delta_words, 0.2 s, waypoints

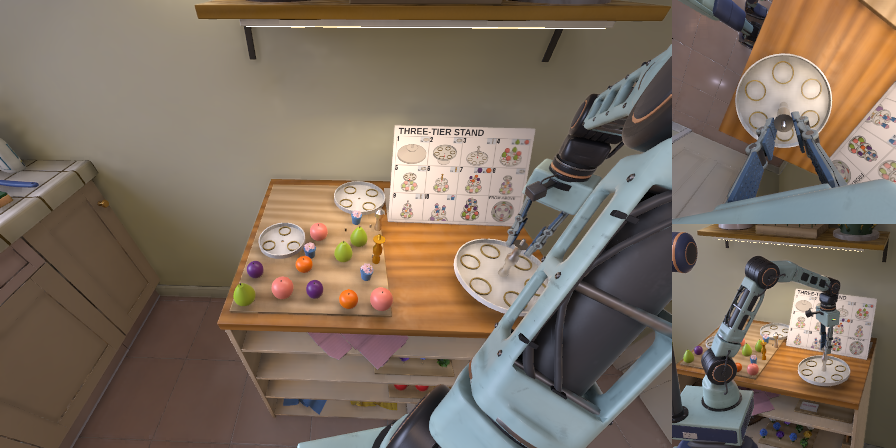R 423 456 444, 0 100 1, -67 -1 74, 29. Base. Camera 619, 0 67 74, 100 0 0

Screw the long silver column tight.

R down 3 cw 19 close 28 B500500500
